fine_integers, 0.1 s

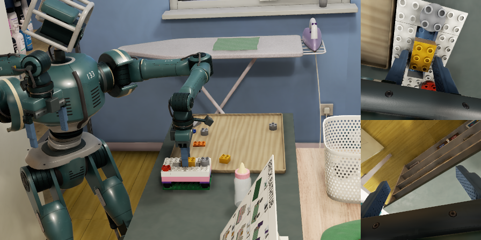R 433 -250 326, 1 0 -100, -35 94 -1, 110. L 469 193 91, 0 0 -100, 70 -71 0, 41. Base. Camera 1776 -778 945, -74 54 -40, 62 78 -7
43322,-24974,32571,-5546,30860,-68,11000,46906,19267,9139,29034,11908,1,4110,0,0,0

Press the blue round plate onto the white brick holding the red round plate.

43318,-24972,32547,-5544,30859,-70,11000,46906,19267,9339,29032,11907,7,4110,-3,3,0
